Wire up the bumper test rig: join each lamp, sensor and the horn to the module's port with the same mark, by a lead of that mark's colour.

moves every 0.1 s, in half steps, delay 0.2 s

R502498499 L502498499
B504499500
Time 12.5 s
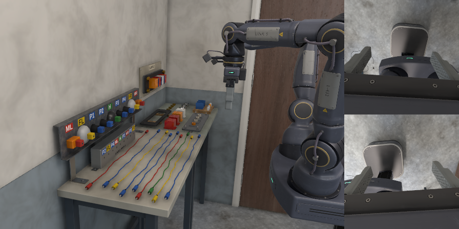C516 R570568584500600500524500597110e648497582 L550556493500600500524500597110e603496435

B513495499
R500500500 L500500500 B527491498
B539486497
B549483496
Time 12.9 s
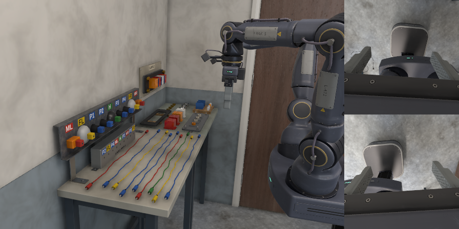C516 R567568587499600500524500597110e643497585 L547555496500600500524500597110e598496438

B557480496
B559479496
B560479496
B557480495
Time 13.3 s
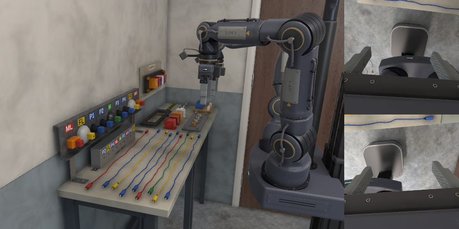C516 R547568602500600500526500597110e625497598 L526556510500600500526500597110e578496452

B550483496
B540486497
B529490498
B515495499
